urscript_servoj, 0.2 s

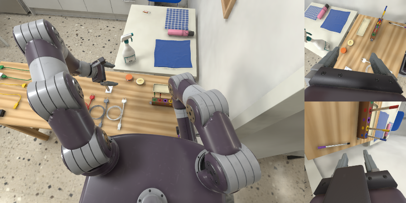R joints -25 78 32 117 16 -91 -87, 328 -133 129, 72 2 -70, 67 25 70, 50. L joints 32 44 23 93 75 45 3, 493 277 288, 42 -54 -73, -91 -30 -30, 94. Torso joints 927. Camera 6 9 983, 45 5 -89, 11 -99 0
servoj([-0.4323, 1.3667, 0.5607, 2.0357, 0.2812, -1.5816, -1.5120]) # right
rq_move(120) # right
servoj([0.5510, 0.7730, 0.3942, 1.6216, 1.3085, 0.7780, 0.0578]) # left
rq_move(0) # left
set_torso([0.927])

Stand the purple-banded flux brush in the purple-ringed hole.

servoj([-0.5314, 1.4188, 0.5615, 2.0249, 0.3569, -1.5369, -1.9087]) # right
servoj([0.5514, 0.7738, 0.3949, 1.6209, 1.3088, 0.7783, 0.0570]) # left
